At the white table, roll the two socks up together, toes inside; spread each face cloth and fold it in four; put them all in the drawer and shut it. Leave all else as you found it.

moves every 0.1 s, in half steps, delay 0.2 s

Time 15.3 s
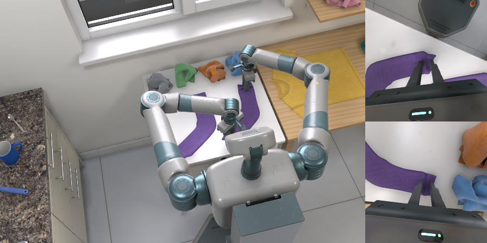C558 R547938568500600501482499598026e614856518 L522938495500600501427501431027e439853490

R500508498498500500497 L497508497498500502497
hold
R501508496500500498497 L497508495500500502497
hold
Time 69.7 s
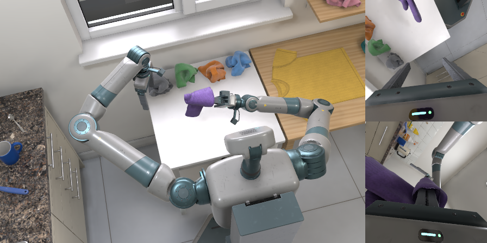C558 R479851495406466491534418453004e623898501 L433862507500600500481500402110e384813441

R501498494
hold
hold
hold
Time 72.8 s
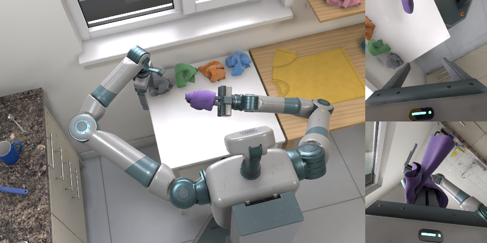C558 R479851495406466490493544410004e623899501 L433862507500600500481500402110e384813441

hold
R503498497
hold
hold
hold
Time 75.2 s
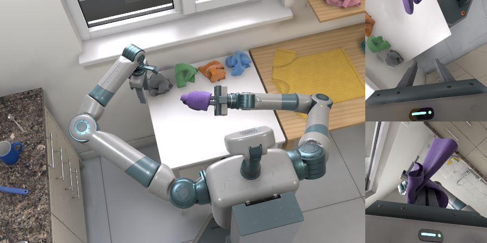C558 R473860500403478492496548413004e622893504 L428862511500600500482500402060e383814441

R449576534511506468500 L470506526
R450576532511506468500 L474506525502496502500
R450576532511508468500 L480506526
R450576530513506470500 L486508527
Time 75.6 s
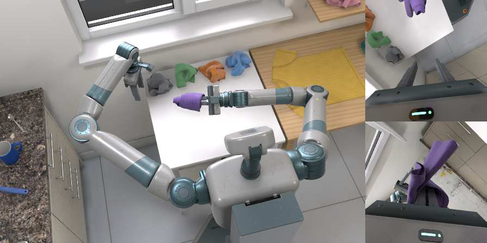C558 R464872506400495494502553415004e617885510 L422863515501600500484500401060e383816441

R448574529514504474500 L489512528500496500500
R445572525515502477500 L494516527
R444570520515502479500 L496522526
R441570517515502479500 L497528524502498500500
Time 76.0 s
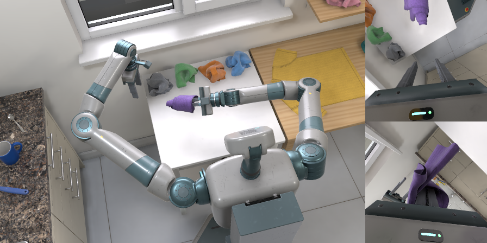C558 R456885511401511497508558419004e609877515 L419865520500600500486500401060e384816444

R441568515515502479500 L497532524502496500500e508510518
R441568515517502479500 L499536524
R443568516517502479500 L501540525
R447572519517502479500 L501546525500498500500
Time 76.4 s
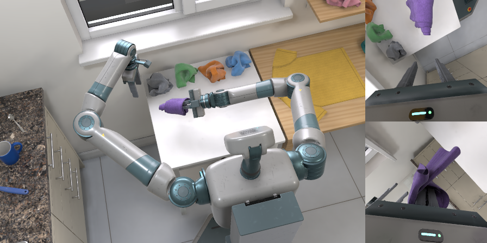C558 R446897514403523500515563424004e597872518 L418870524500600500487500401060e385818446

R452574524517502479500 L503550525500496500500
R460578530517502479500 L503556523
R469578536517502479500 L505560524502496502500
R482578541512502482500 L509568525502494502500
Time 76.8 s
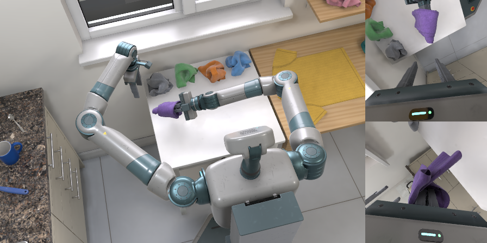C558 R436909518406533503522568430004e585868519 L418878529501600500489500401060e387821449

R494574544507500485500 L515574524
R504568548502500490500 L519580523500494500500e514536528
R507560553502500492500 L525580518e513538525
R507548549499500494500 L524572512500496500500e512532521
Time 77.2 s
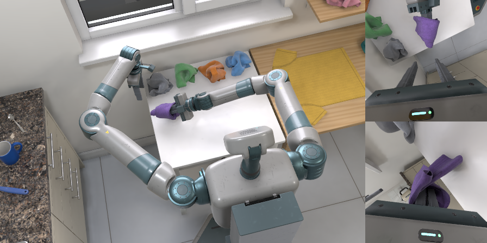C558 R433922525409542505528569434004e575865519 L419889533500600500492500400060e388826453

R506536546 L521560507
R507522534 L516544504
R505512524500500498500 L512528501
R505504513 L510514500
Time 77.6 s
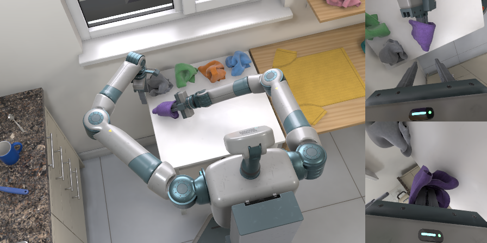C558 R434930533411545505530568434004e571863519 L422901535500600499494499400060e389831456

hold
hold
hold
hold
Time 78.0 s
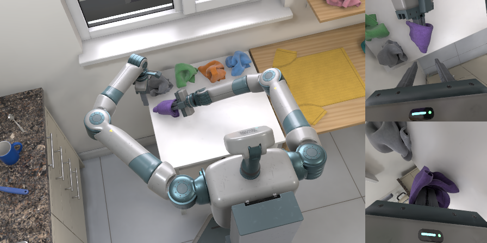C558 R434931535411545505531568434004e569862519 L423904535500600500494500400060e390833457

hold
L500500498501500496500
L500504500501500494500
L498512500501500488500
L500520502499500479500
L500530502498500471500
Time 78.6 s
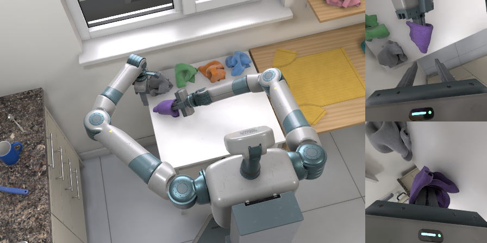C558 R434931535411545505531568434004e569862519 L423905536502600500494500400060e389834457

L502538502498500463500
L504546501499500459500
L506548499498500456500
L510552500498500456500
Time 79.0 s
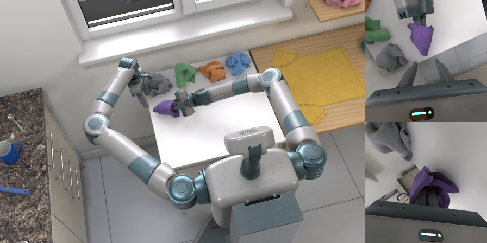C558 R434931535411545505531568434004e569862519 L423910536518598499493500400060e387839455

L513552499499498459500
L517558498498498471500e507554506
L521564497500500484500e509542506
L530566496
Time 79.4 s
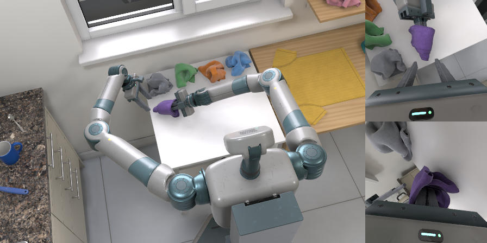C558 R434931536411545505531568434004e569862519 L424919536541591497494500400060e386849454

L536566496
L536556496
L531546497
L523532497
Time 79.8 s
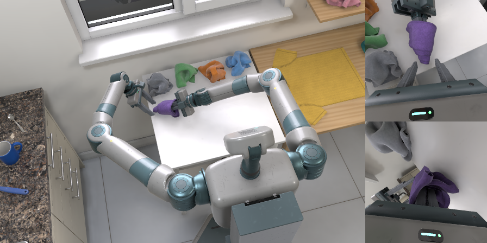C558 R434931535411545505531568434004e569862519 L428930536546589497493500400060e387856454

L517518498
L511508496
L507502497
hold
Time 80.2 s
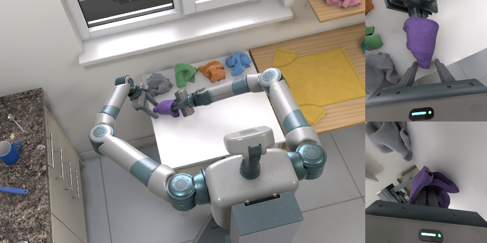C558 R434931535411545505531568434004e569862519 L432936536545589497493500400060e388859455

hold
hold
L502498498500500500493
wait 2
L502496500500498500493
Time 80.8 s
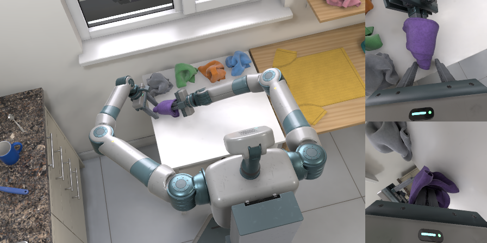C558 R434931535411545505531568434004e569862519 L432936536545589497493500400060e388860455

hold
L502496498502500500493
hold
L502498498500500500493
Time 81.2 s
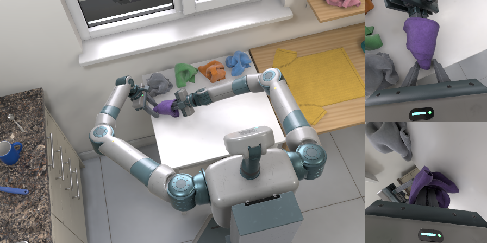C558 R434931535411545505531568434004e569862519 L432936536546589497494500400046e388860455

L502498498500500500500
L502498498500500500493
hold
L503496497500500500493
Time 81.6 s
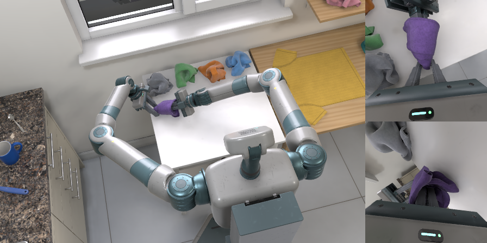C558 R434931535411545505531568434004e569862519 L432936536546589497494500400033e388860455

hold
L505496497500500500493
hold
L504496499500502500493
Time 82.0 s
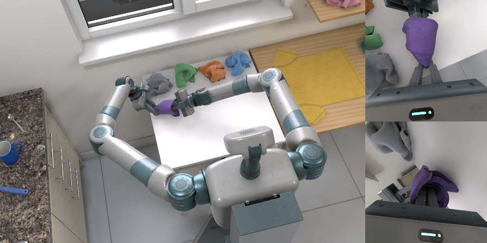C558 R434931536411545505531568433004e570862519 L432936536545589498494500400021e388860454

hold
L506496499500502500495
L506496499500500500500
hold
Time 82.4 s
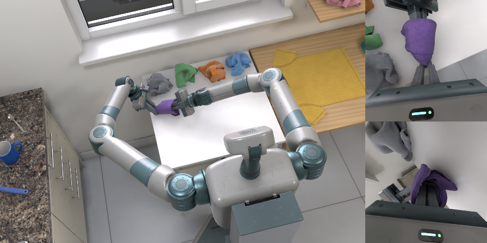C558 R435931536411545505531568433004e570862519 L432936536545589498494500400013e388860454

hold
L506496501500500500497
hold
L505496503500500500497
hold
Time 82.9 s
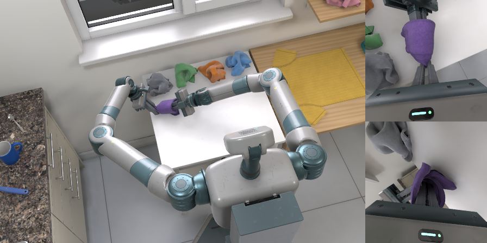C558 R435931536411545506530568433004e570862519 L432936536545589498494500400009e388860454

L505494503500500500497
L505494503500500500504
L505494505
hold
hold
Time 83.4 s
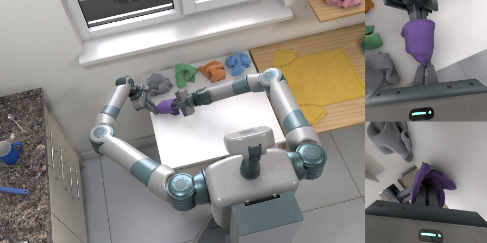C558 R435931536411545506530568433004e570862519 L432936536545589498494500400009e388860455

hold
L505496503500500498500
hold
hold
hold
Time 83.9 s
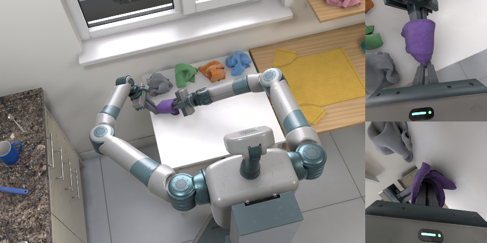C558 R435931537411545506530568433004e570862519 L432936537545589497494500400009e388860455

L506494501
R496498489500498500510
R496498489500498500508
L506496501500500500504
R497496493500498500497
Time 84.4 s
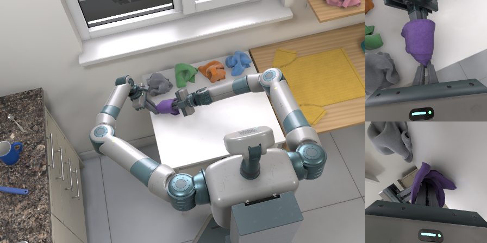C558 R435931536411546506530568433011e570862519 L432936537545589497494500400008e389860455

hold
L506496501
R496498491
hold
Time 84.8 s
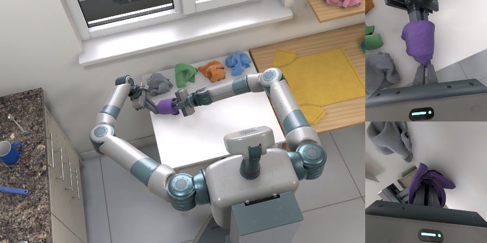C558 R435931536411546507530568433010e570862519 L432936537545589497493500400008e389860455

hold
R500496492500498502503
R502496490
R506492491
R510490490500498500497
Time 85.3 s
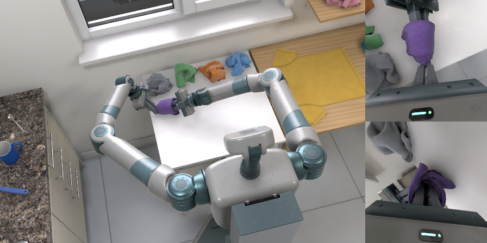C558 R435931536411546506530568433013e570862519 L432936537545589497493500400007e389860455

R514486491
R518486492
R520486494500498500503 L502498498500500500504
R521486497
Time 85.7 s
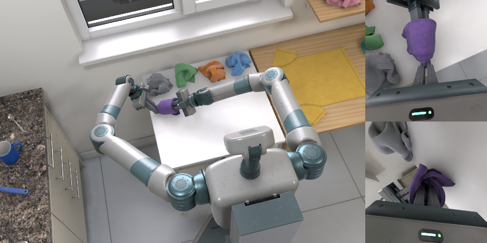C558 R436930535411546506531568433009e572861519 L432936537546589497493500400007e389860456

R517488498
R513492499
hold
hold
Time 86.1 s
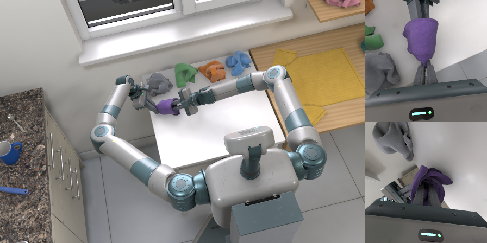C558 R439929535411546506531568433012e574860520 L432936537546589497493500400007e389860456

hold
hold
hold
R504498499
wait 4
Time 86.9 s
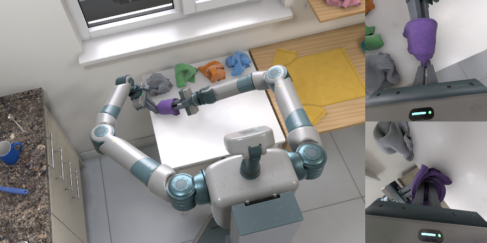C558 R440929535411546505531568433012e575859520 L432936537546589497493500400007e389860456

R507498497 L502496498500500502500
R509496498
R515496497 L502498498501500504500
R521496499 L502498498501500506500
R527496498 L500498498502500509500
R531496497 L500498498502500511500
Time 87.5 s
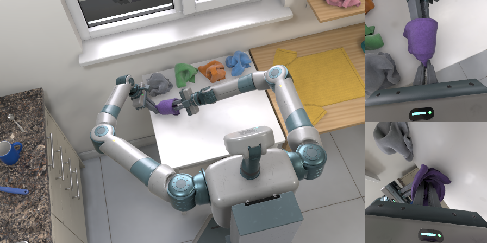C558 R441929535411546505531568433012e576859520 L432936537545589497494500400007e389860456

R532496495 L500498498502500511500
R534498495 L500498498501500513500
R534498495 L500496500501500513500
R534500495 L500496500501500515500
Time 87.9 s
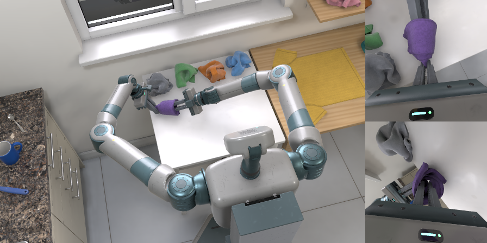C558 R445928535411546505531568433012e581859520 L432936537540592498494500400007e389858456

R535500498 L500496498501500515500
R533500497 L500498498501500515500
R533500497 L500498498501500515500
R533500497 L502496498501500515500
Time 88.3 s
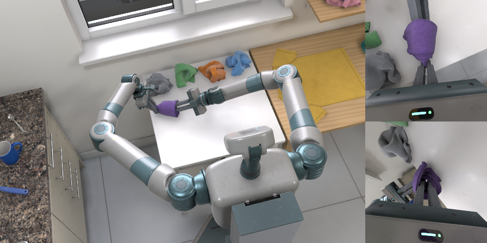C558 R450929534411546505531568433012e586860521 L432936537533594498494500400007e389856457

R534502495 L500496498501500515500
R535500498 L500496498501500513500
R534500495 L500496498501500513500e509486512
R534498495 L500496498500500510500
